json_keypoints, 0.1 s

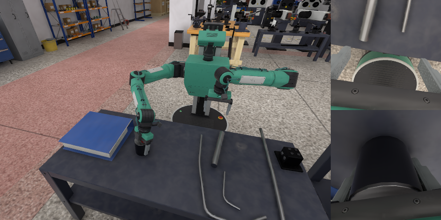R 791 -273 606, 21 -13 -97, 52 85 0, 78. L 571 96 785, 0 0 -100, 0 -100 0, 110. Camera 1373 30 1317, -79 -22 -57, -27 96 0
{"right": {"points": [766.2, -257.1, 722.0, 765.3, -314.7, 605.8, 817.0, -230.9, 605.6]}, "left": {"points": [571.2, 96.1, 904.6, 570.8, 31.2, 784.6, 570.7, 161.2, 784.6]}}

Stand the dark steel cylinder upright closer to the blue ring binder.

{"right": {"points": [747.6, -287.7, 729.8, 749.0, -341.4, 613.7, 796.0, -265.7, 613.4]}, "left": {"points": [569.6, 95.6, 904.5, 569.6, 30.7, 784.5, 569.4, 160.7, 784.6]}}
